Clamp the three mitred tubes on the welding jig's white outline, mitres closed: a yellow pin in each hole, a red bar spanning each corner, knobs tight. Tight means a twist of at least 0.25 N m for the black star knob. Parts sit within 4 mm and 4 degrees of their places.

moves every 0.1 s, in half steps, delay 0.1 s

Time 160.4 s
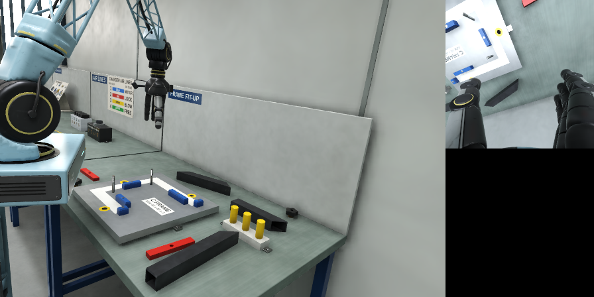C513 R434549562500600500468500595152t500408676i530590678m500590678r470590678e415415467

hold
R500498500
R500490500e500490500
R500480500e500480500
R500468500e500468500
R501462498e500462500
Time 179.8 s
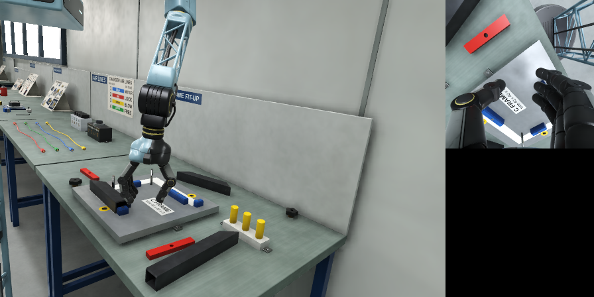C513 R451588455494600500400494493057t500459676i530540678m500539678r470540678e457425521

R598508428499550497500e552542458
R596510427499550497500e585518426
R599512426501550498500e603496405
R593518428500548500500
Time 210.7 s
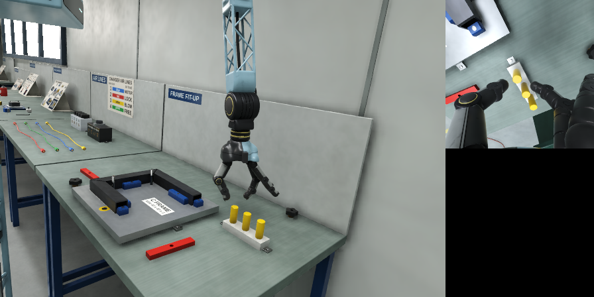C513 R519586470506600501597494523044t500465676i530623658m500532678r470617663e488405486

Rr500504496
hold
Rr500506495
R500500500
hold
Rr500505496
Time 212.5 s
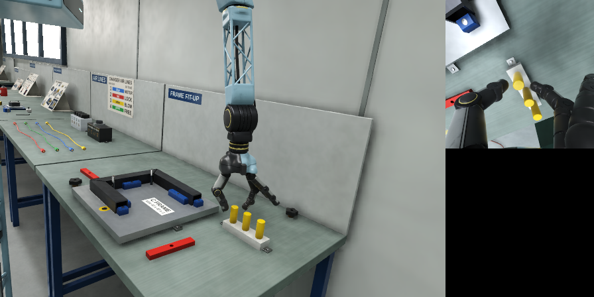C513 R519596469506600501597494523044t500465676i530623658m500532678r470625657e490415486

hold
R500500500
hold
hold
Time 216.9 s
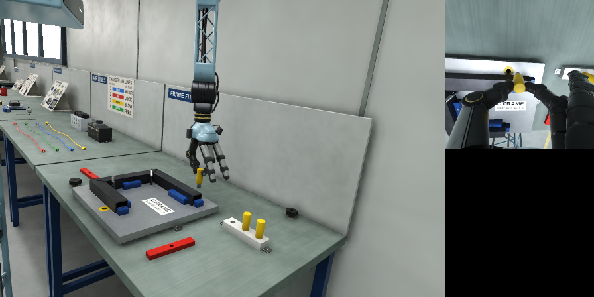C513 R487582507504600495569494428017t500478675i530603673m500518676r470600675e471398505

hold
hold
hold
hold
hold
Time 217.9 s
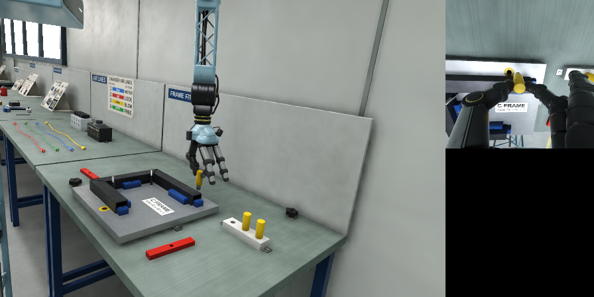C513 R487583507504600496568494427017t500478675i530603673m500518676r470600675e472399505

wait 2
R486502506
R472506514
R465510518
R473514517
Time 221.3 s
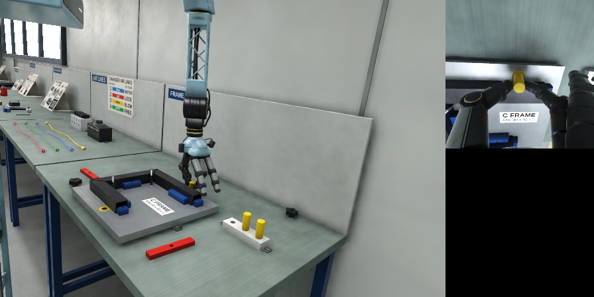C513 R481596510504600496568494427023t500474675i530603673m500521677r470600675e466412513

Rt500494501i500516488m500507501r500514490
Rt500498501i500510492r500511491
R501484498t500499500i500505496m500502500r500509492
R503460495500498500500i500505496m500501500r500509493
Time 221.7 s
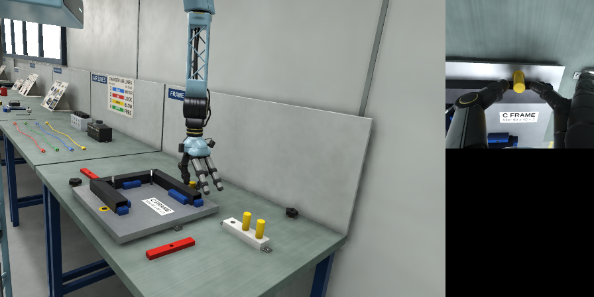C513 R481596510504600496568494427042t500466676i530618663m500531678r470616664e466412513

R521438477500484500500i500504496
R542428452500466500500
R567436425500448500500i500504496
R583454408500434500500
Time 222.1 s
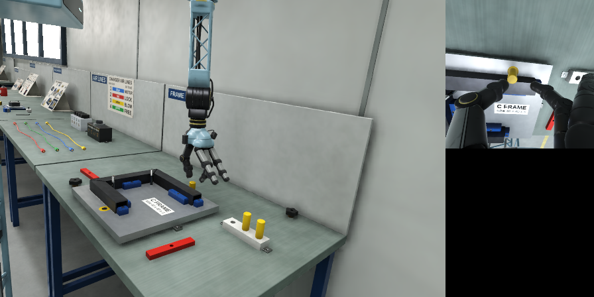C513 R485585506505600496576494435043t500465676i530621660m500532678r470625657e468401509

R593476398499428502500
R596488397499426502500e571490411
R596496397500428500500e568504412
R593502395500424500500i500505496e566508406
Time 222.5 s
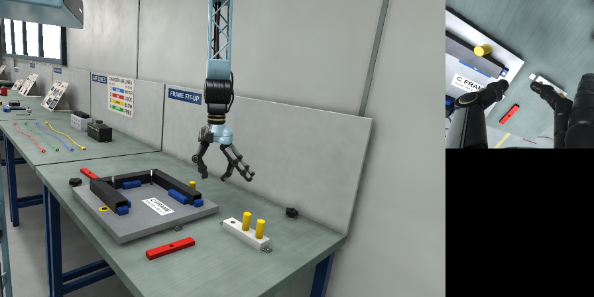C513 R502579487506600499597494477043t500465676i530621660m500532678r470625657e481395492

R598506394498426499500e550520432
R596514397500428500500i500503497e531534464
R592516404500428500500
R586522408500432500500
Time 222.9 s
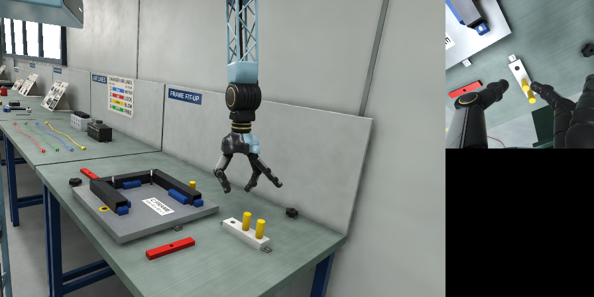C513 R519579469506600501597494523043t500465676i530625657m500532678r470625657e491399479

R575524420500444500500
R555526441501460498500
R530518470499478497500
R510508490499492497500
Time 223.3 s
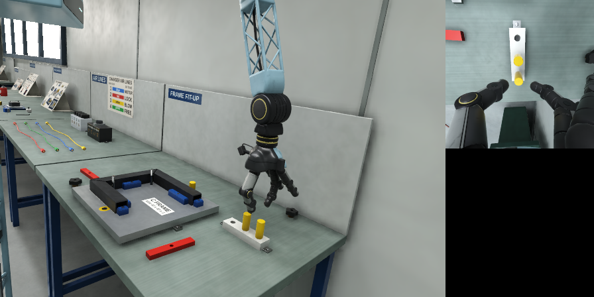C513 R536585450504600504575494565043t500465676i530625656m500532678r470625657e497408471

hold
hold
hold
hold
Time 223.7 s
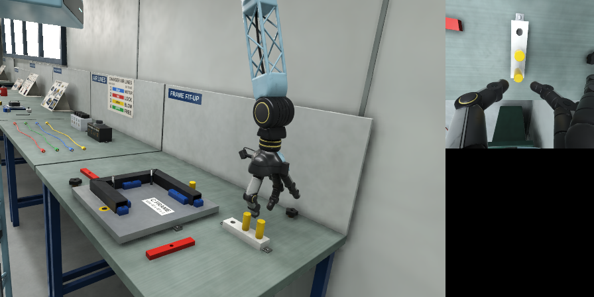C513 R537586449504600504573494568043t500465676i530625656m500532678r470625657e498409469

hold
hold
R502516501
R502532501
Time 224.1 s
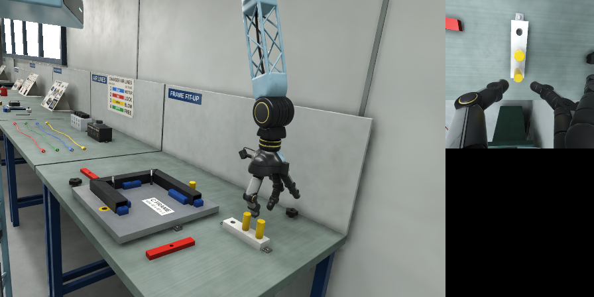C513 R537586449505600504573494568043t500465676i530625656m500532678r470625657e498409469

R500544500e509540491
R502544501e510536485
R500538500
R500528500
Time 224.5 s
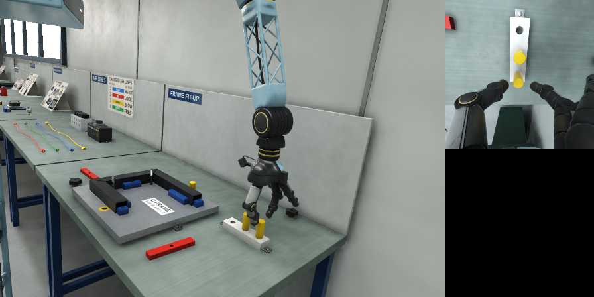C513 R538594449504600504573494568043t500465676i530625656m500532678r470625657e499416468

R500514500
hold
hold
hold
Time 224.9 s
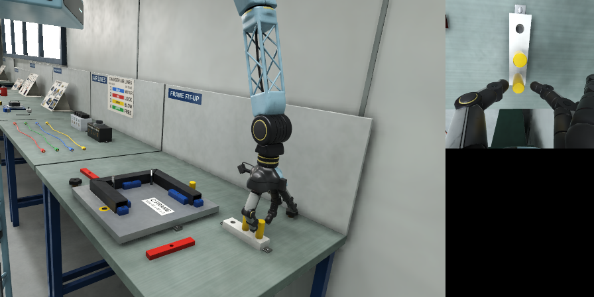C513 R538597449505600504573494568043t500465676i530625656m500532678r470625657e500420467

R500500500
Rt500503500m500497500
Rt500507500m500494500
Rt500510500m500491500
Rt500511500m500489500
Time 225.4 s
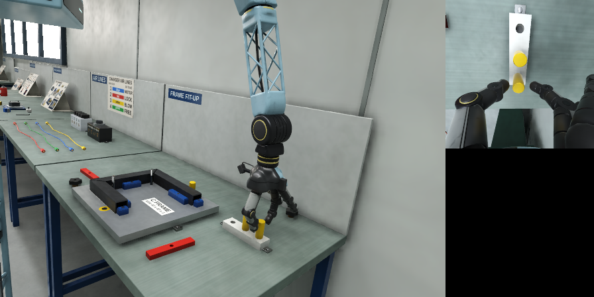C513 R538597449505600504573494568039t500468676i530625656m500530678r470625657e500420467

Rt500505500m500497500
Rt500505498i500497503m500492497r500499501
Rt500512495i500493506m500482492r500495504
Rt500520492i500493506m500470486r500492507
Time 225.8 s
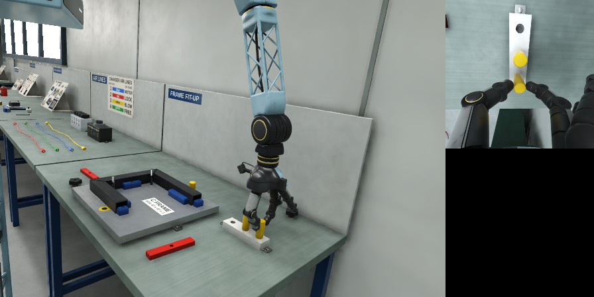C513 R538597449505600504573494568022t500476676i530625657m500521677r470625657e500419467

Rt500520491i500492506m500470486r500492507
Rt500522491i500492506m500470486r500492506
Ri500492506r500492506
Ri500492505r500492505
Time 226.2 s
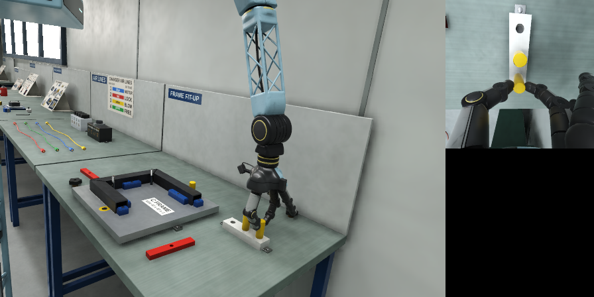C513 R538597449505600504573494568017t500478675i530616664m500518676r470616665e500420467

Ri500492505r500492505
Ri500492505m500469486
Ri500492505r500493504
Ri500492505r500494503
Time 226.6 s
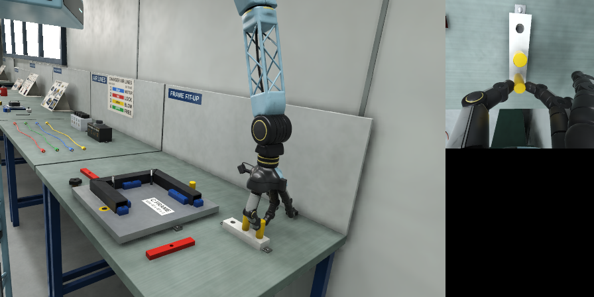C513 R538597449505600504573494568017t500478675i530606671m500519676r470606671e500420467

hold
Ri500497501r500495502
Rr500495502
hold
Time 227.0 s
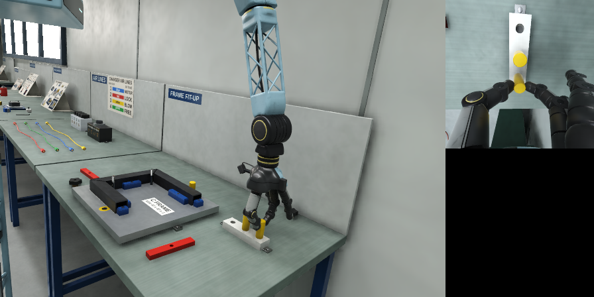C513 R538597449505600504573494568017t500478675i530598675m500519676r470599675e500420467

Ri500497501r500497501
R500494500
R500474500
R499450502
R493422505
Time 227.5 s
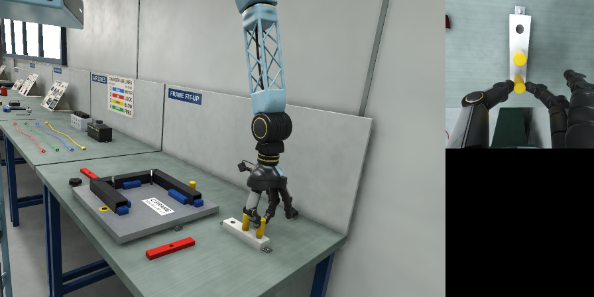C513 R538596449505600504573494568017t500478675i530595676m500519676r470595676e500418467

R484402509
R465388522e467392523
R445388539e456384526
R424400552e450390530
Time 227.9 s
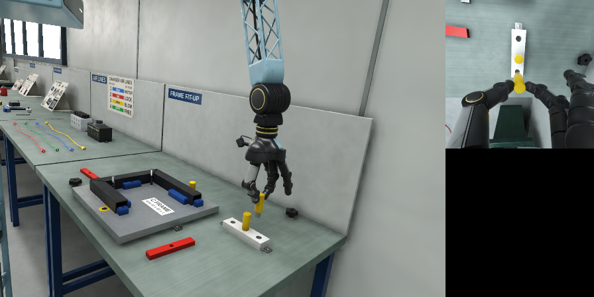C513 R533575452505600504573493568017t500478675i530595676m500519676r470595676e496400470

R411414561e446402532
R400428569e447412526
R396440571e450424521
R397454569
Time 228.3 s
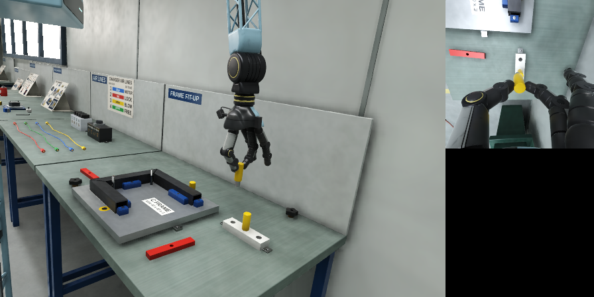C513 R516558465505600504573493568017t500478675i530595676m500519676r470595676e486379473

R400464569
R400472569e435468565
R399478570e438472560
R395482569e439476554
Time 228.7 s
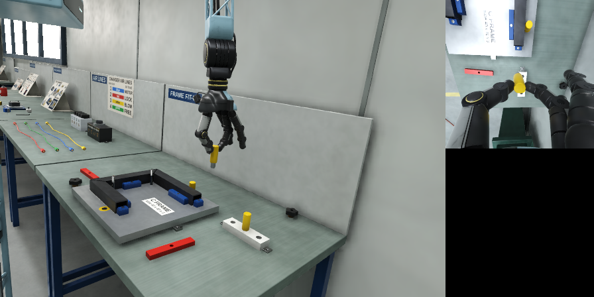C513 R496550480505600504573493568017t500478675i530595676m500519676r470595676e474368484

R392484569e433480557
R389490576e429486560
R388496578e428492561
R390502577e425500564
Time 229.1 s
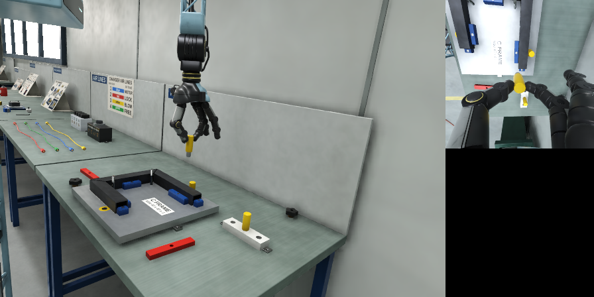C513 R474548494505600504573493568017t500478675i530595676m500519676r470595676e459364497

R391506576e416506568
R389514576
R387522580
R389530579
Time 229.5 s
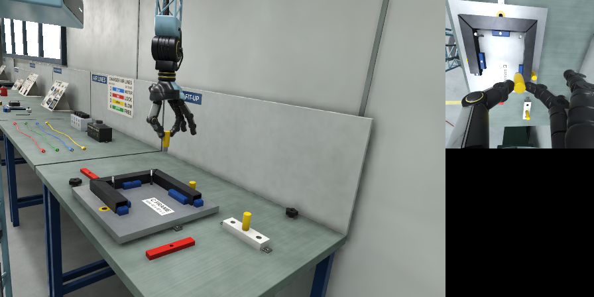C513 R452550510505600504573494568017t500478675i530595676m500519676r470595676e442365511

R391538576
R396550571
R402564568
R413580560
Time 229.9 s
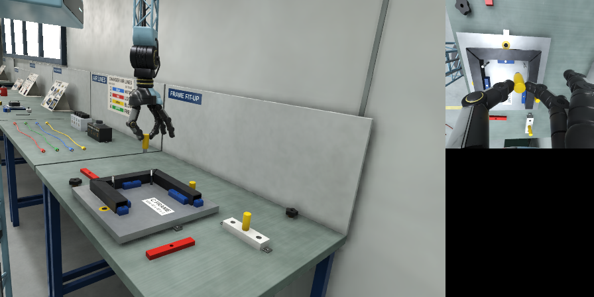C513 R430559526505600504573494568017t500478675i530595676m500519677r470595676e421373526

R431594549
R451594533
R474578518
R490552506
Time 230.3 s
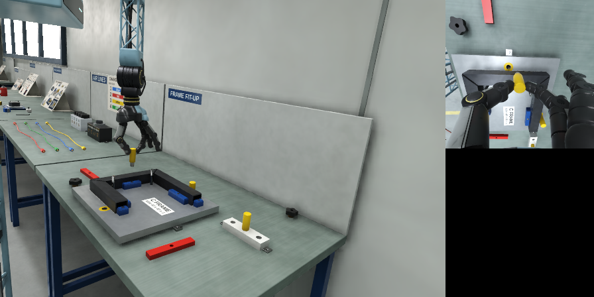C513 R417578535505600503573494568017t500478675i530595676m500519677r470595676e407391537

R500524500
hold
hold
hold
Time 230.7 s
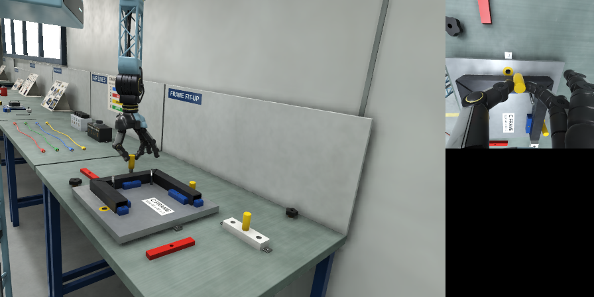C513 R416583536505600504573494568017t500478675i530595676m500519677r470595676e406399539

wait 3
R491502486
R482508474
R474512468e468520508
R478514473
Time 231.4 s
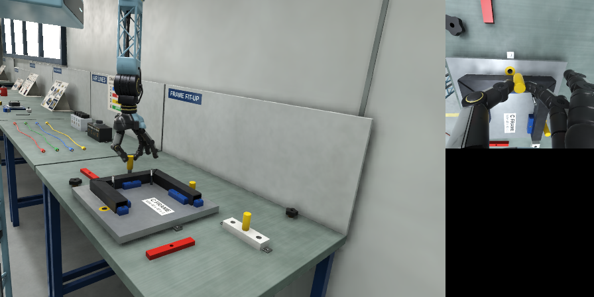C513 R416583534504600504573494568017t500478675i530595676m500519677r470595676e405400540

R487520482
R496526491
R499526497
R500520500
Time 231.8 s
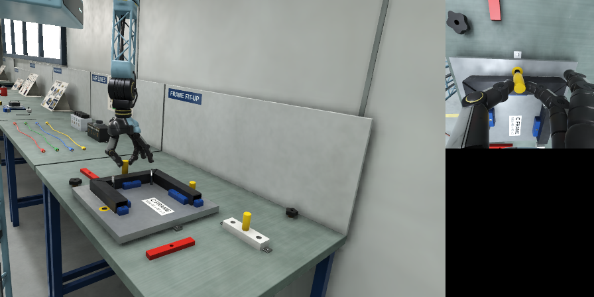C513 R412588529505600504573494568017t500478675i530595676m500519677r470595676e401405541

R500518500
R501518498
hold
hold
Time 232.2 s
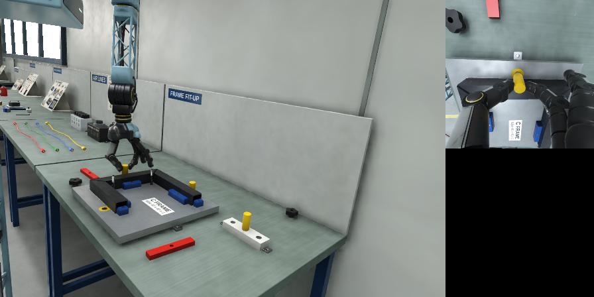C513 R412593529505600504573494568017t500478675i530595676m500519677r470595676e401409542

R498498499
hold
hold
hold
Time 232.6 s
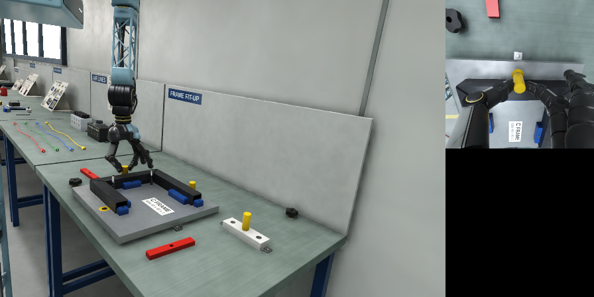C513 R412593529505600504573494568017t500478675i530595676m500519677r470595676e401410542

R501506498
R501512498
R499514497
R499512497
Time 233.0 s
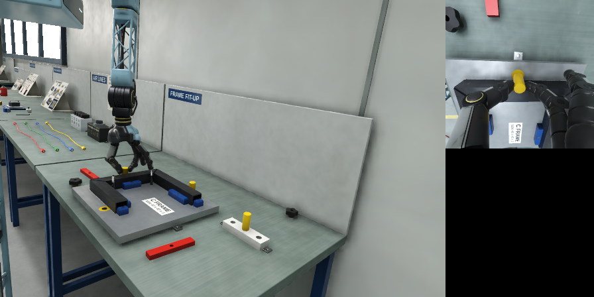C513 R412595529505600504573494568017t500478675i530595676m500519677r470595676e401411542

R499508497
hold
hold
hold
R500502500t500511497m500483494
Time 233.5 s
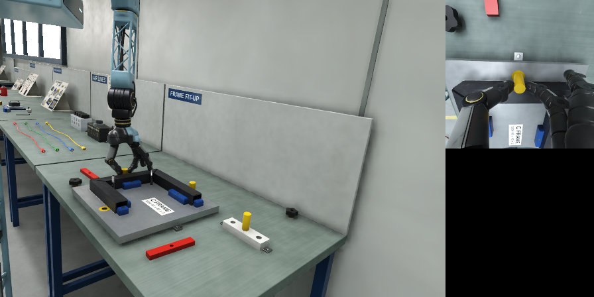C513 R412596529505600504573494568017t500478675i530595676m500519676r470595676e401413543

R500500500t500500501m500499500
Rt500499500m500501500
hold
Rt500500499
R500500500t500499499m500501500
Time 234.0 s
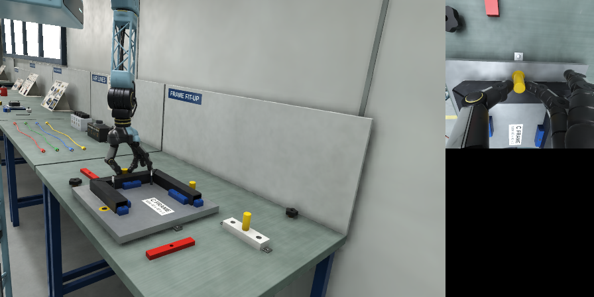C513 R412596529505600504573494568021t500476676i530595676m500520677r470595676e401413543

Rt500496500i500502499m500505500r500502499
Rt500490500i500515492m500511500r500514493
Rt500490501i500520489m500510501r500520489
Rt500494501i500520488m500506501
R501494498i500516489r500515489
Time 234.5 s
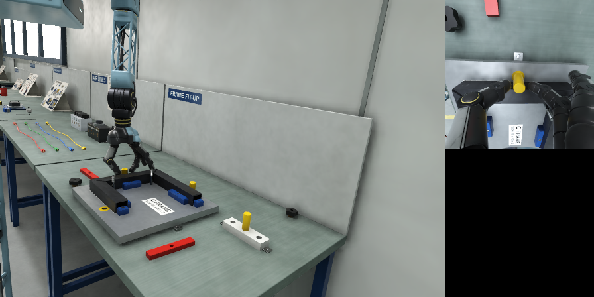C513 R412596529505600504573494568037t500468675i530607670m500529677r470606670e401413543

R502474496t500499500i500510492m500502500r500512491
R514454491i500506494
R543440475i500504496r500505496
R573440457i500504496
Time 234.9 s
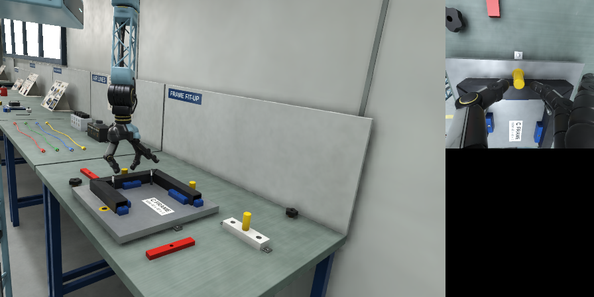C513 R413591529505600504573494568043t500466676i530621660m500532678r470623658e402408542

R597450443
R610464434e610472464
R614476432e615482459
R615484430e618488454
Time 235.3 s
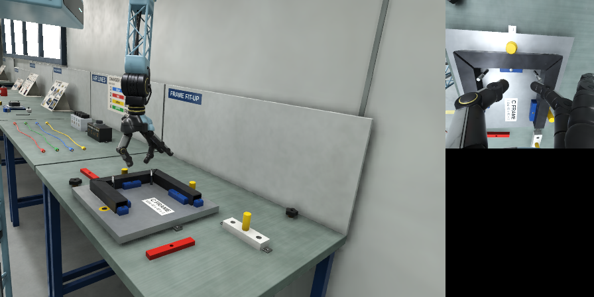C513 R430581518505600505573493568044t500466676i530621661m500533678r470624657e419399536

R617490431
R617492431
R617496431
R617498431
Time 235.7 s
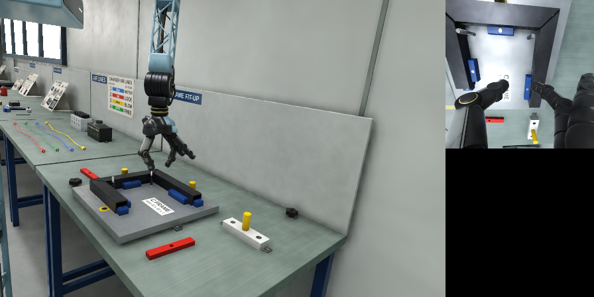C513 R450579506505600504573494568044t500466676i530621661m500533678r470624657e443397525

R615500430
R615502430
R613504434e600500406
R610506434e592502404
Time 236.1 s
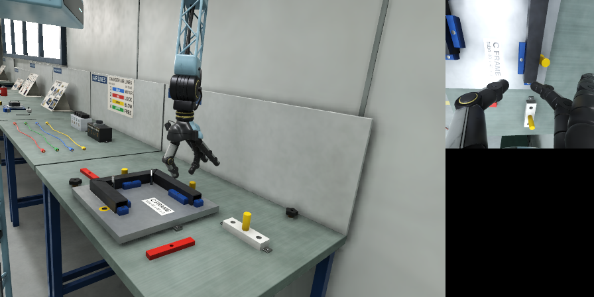C513 R477579490505600504573494568044t500466676i530621661m500533678r470624657e467396508

R612508435e576506414
R613508433e565512421
R608510435e556518430
R601510439e547518439
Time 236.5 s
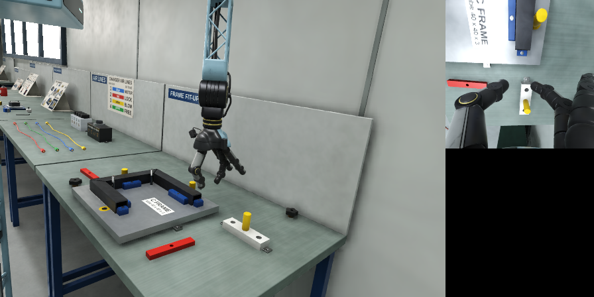C513 R499580476504600504573494568044t500466676i530621661m500533678r470624657e483397490

R597514441e535530455
R597516443e529532463
R582518453e523536474
R560518464e516532483
